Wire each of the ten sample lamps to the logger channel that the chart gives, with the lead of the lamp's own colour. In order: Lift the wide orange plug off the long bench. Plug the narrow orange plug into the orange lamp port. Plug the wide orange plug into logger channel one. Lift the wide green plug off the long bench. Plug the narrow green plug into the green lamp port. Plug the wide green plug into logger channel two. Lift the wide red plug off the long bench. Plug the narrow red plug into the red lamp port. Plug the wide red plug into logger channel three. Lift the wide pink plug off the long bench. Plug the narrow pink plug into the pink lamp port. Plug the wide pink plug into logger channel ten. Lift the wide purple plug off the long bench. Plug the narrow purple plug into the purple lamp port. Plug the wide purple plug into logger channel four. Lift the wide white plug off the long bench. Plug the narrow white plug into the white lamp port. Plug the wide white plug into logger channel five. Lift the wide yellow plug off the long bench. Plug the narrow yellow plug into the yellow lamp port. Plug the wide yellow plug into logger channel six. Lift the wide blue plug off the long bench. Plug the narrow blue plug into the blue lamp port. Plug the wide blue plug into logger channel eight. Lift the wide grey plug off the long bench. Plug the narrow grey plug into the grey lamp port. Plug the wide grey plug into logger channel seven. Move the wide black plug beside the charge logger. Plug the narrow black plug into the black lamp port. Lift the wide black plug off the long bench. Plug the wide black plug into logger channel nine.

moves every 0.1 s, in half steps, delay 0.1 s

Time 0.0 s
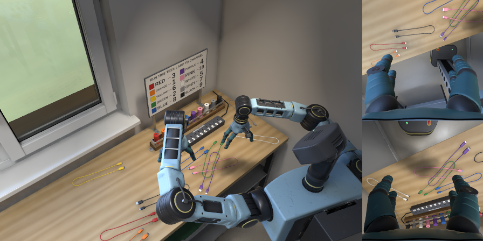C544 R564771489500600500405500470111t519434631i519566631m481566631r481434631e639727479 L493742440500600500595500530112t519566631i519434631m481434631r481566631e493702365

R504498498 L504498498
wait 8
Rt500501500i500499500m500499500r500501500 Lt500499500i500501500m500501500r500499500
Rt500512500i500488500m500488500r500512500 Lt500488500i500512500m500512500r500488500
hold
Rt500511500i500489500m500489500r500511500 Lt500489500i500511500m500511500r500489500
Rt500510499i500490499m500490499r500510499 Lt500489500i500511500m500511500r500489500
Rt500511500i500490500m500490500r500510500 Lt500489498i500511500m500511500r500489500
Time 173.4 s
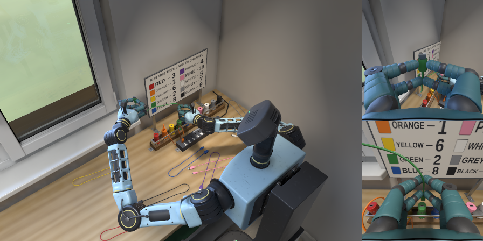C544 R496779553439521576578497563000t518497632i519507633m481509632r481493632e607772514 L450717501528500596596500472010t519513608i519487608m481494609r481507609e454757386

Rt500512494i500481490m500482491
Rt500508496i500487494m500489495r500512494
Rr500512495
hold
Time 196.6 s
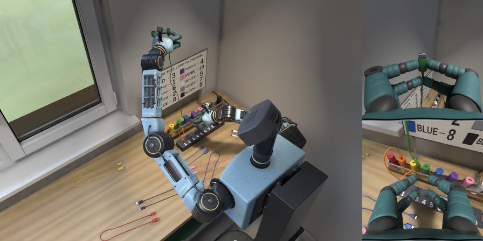C544 R518785537431560540549498587020t518481631i519518631m481518631r481482631e629774509 L488660542528500596596500472010t519513608i519487608m481494609r481507609e477711432

R531490481496492500500
hold
R508496494
hold
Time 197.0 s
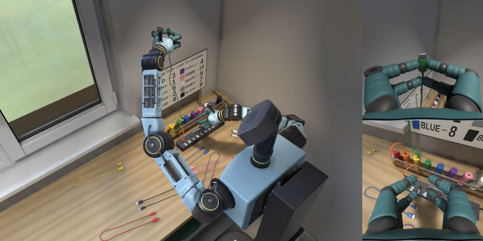C544 R524783534429561536545500589021t518481631i519518631m481519631r481481631e636770509 L488660542528500596596500472010t519513608i519487608m481494609r481507609e477711432

hold
hold
hold
hold
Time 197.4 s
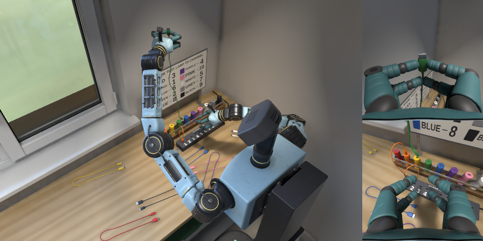C544 R524783534429561535544500590021t518481631i519518631m481519631r481481631e636770509 L488660542528500596596500472010t519513608i519487608m481494609r481507609e477711432

hold
hold
R506494493 L502500495500502500500
R515486489 L503502492500504500500
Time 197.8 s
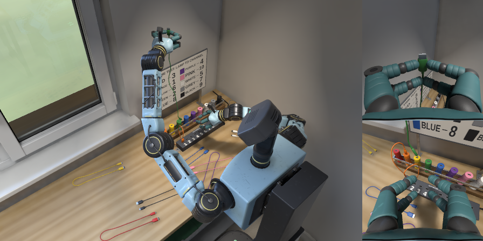C544 R524783534429561535544500590021t518481631i519518631m481519631r481481631e636770509 L488660542528500596596500472010t519513608i519487608m481494609r481507609e477711432

R530474484 L508508489500508500500
R542466476499498498500 L513512485500514500500
R544470462501488493500 L517520481500520500500
R537488447499474485500 L523526478501526502500
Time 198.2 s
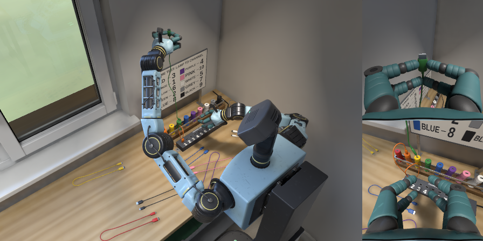C544 R527780532429561535544500590021t518481631i519518631m481519631r481481631e640767509 L489661541531500595595500469010t519513608i519487608m481494609r481507609e477712432

R526516428500452476500 L527532474500532500500
R514542414497432470500 L530538470500536500500
R507560402496416473500 L537544465502542499500
R504568396495406480500 L541548461502548499500
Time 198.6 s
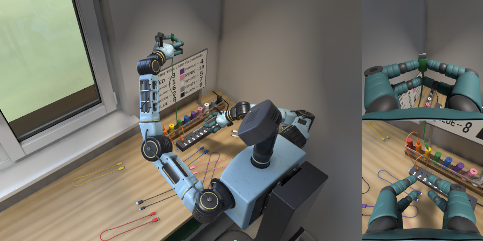C544 R532781522430569521526497597021t518481631i519518631m481519631r481481631e645761509 L493666538545500589589500455010t519513608i519487608m481494609r481507609e475717432

R504568396494404492500 L546552456500554500500
R507566402492406502500 L550552452500558500500
R506554420493424508500 L552550447500560500500
R505538440494444510500 L551544440500560500500
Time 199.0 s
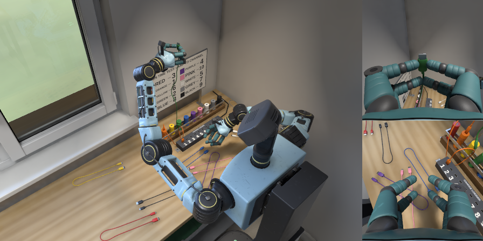C544 R533792506435574485476499597021t518481631i519518631m481519631r481481631e644762509 L500674532567500574574500433010t519513608i519487608m481494609r481507609e474724434

R503522463494466507500 L547538431500558500500
L544534424500554500500
L538532416500550500500e494528496
L532528409500544500500e487536491
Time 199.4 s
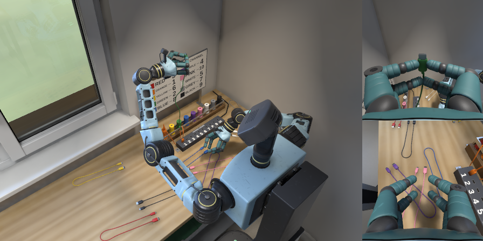C544 R533797498438571467453500588021t518481631i519518631m481519631r481481631e643765508 L507680522586500551551500414010t519513608i519487608m481494609r481507609e476728436

L525528408500538500500
L518526407500532500500
L511526411500526500500
L503524412498520501500
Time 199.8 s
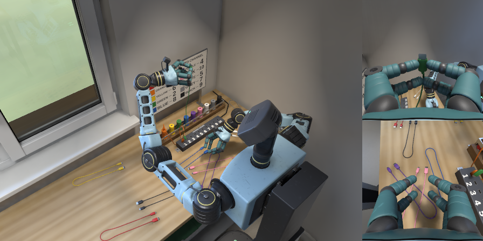C544 R533797498438571466452500588021t518481631i519518631m481519631r481481631e643765508 L512685508595499532532500405010t519513608i519487608m481494609r481507609e473735434

L490522414
L479520415
L466522414501506502500
L457526414
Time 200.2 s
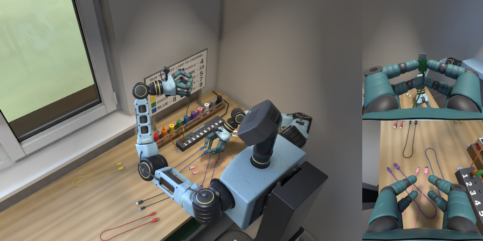C544 R533797498438571466452500588021t518481631i519518631m481519631r481481631e643765508 L511689495597500525525500403010t519513608i519487608m481494609r481507609e469744429

L447532417
L441536422
L431536429
L423536435
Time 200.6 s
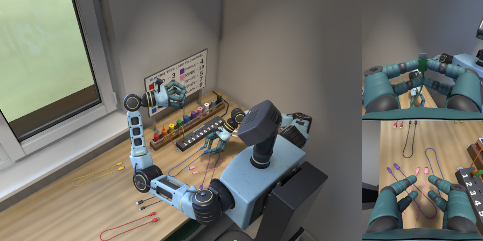C544 R533797498438571466452500588021t518481631i519518631m481519631r481481631e643766508 L503693482597500524524501403010t519513608i519487608m481494609r481507609e464751421

L416534440
L414532444
L413530446e479502457
L413528448
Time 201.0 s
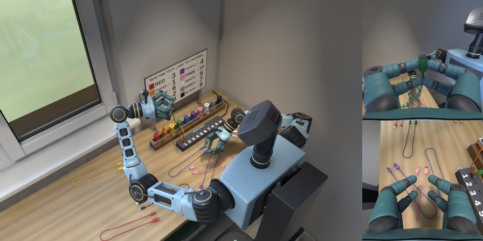C544 R533797498438571466452500588021t518481631i519518631m481519631r481481631e643766508 L490699473597500524524501403010t519513608i519487608m481494609r481506609e461755413

L417526451
L423524454
L432522459
R501500497 L441520464
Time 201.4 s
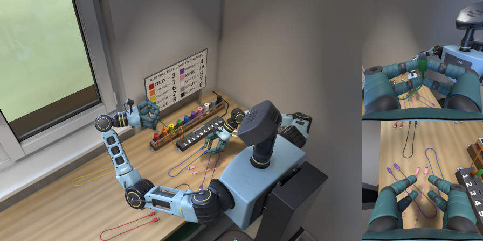C544 R533797498438571466452500588021t518481631i519518631m481519631r481481631e643765508 L477703466597500524524501403010t519513608i519487608m481494609r481506609e458755407

R496502495 L452518469
R489508490 L461516474
R472516482 L470514479
R459524473 L477514484
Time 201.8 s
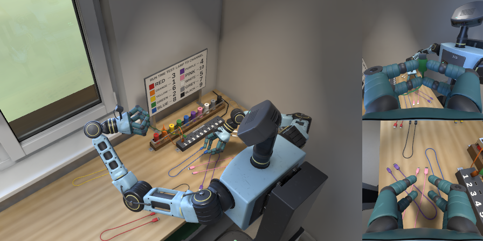C544 R533798497438571466452500588021t518481631i519518631m481519631r481481631e643766508 L468706461597500523523501403010t519513608i519487608m481494609r481506609e456754405

R447530468 L486512489500500500500
R442532466 L492510493
R441532464 L497508495
R444530465
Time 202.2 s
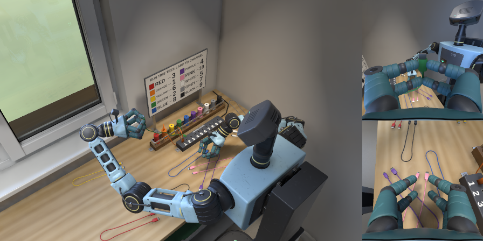C544 R525802493438571466452501588021t518481631i519518631m481519631r481481631e635773508 L465709459597500523523500403010t519513608i519487608m481494609r481506609e456754404

R455526470
R467518478
R482510486
hold
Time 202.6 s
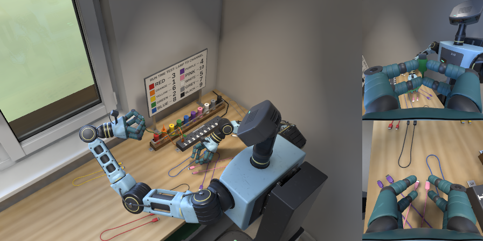C544 R517807489438571466452501588021t518481631i519518631m481519631r481481631e627778506 L465709459597500523523500403010t519513608i519487608m481494609r481506609e456754403

hold
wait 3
R503500501 L503500501
hold
hold
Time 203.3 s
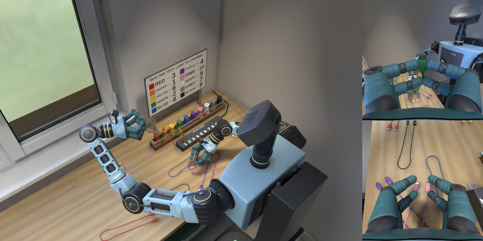C544 R516807488438571466452500588021t518481631i519518631m481519631r481481631e626779506 L465709459597500523523500403010t519513608i519487608m481494609r481506609e456754403

L504498500
hold
L504498498
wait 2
L502498499500498500500
L504498503
L503494507500494500500
L503492512500492500500
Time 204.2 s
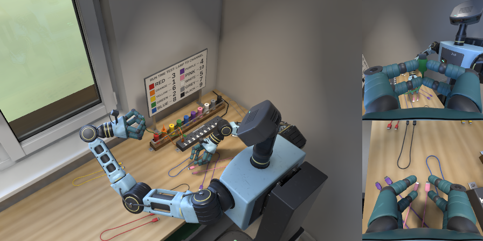C544 R516807488438571466452500588021t518481631i519518631m481519631r481481631e626779506 L465709459597500524524500403010t519513608i519487608m481494609r481506609e456754403

L501490517500488500500
L501488521500484500500
L500484529500480500500
L502482532500476500500
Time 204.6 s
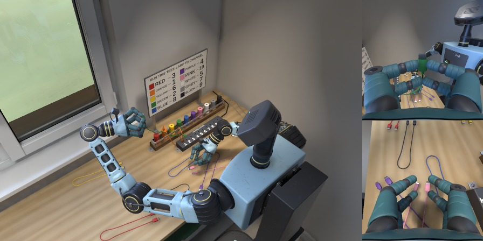C544 R516807488438571466452500588021t518481631i519518631m481519631r481481631e626779506 L465708462596500529529500404010t519513608i519487608m481494609r481506609e456754403

L501478539500472500500
L502476546500468500500
L500474551500464500500
L501470557500460500500
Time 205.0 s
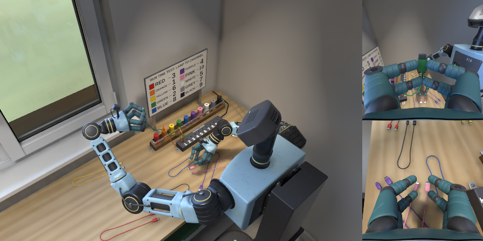C544 R516807488438571466452500588021t518481631i519518631m481519631r481481631e626779506 L465705468591500542542500409010t519513608i519487608m481494609r481506609e456754403

L500468562500456500500
L500466566502454499500
L501464568502452499500
L500464571502452499500
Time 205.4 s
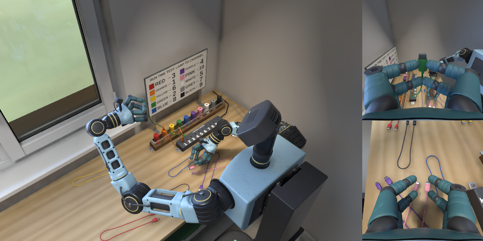C544 R516807488438571466452500588021t518481631i519518631m481519631r481481631e626779506 L464700479580500560560500420010t519513608i519487608m481494609r481506609e455753402

L501462568500454500500
L501462568500458500500
L502462565502462499500
L503462563503466501500
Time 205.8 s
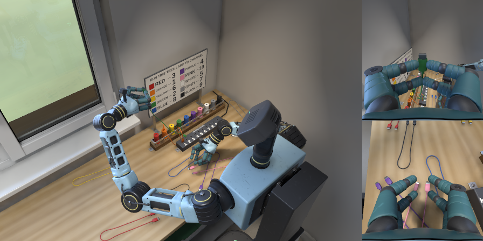C544 R516807488438571466452500588021t518481631i519518631m481519631r481481631e626779506 L464695490563501578578500437010t519513608i519487608m481494609r481506609e455751403

L504460560502470499500
L506460559500474500500
L507460557500478500500
L509462556500480500500
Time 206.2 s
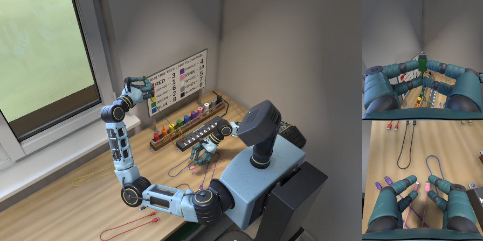C544 R516807488438571466452500588021t518481631i519518631m481519631r481481631e626779506 L464689500549500587587500451010t519513608i519487608m481494609r481506609e455747407

L509462551502484499500
L510462549502488499500
R502498499 L512462543
L512460539
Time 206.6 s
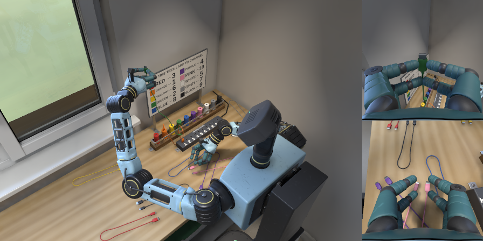C544 R516807488438571466452500588021t518481631i519518631m481519631r481481631e626779506 L464683509541500591591500459010t519513608i519487608m481494609r481506609e457741412

L512460534
L512458530
L512458525
L512458521
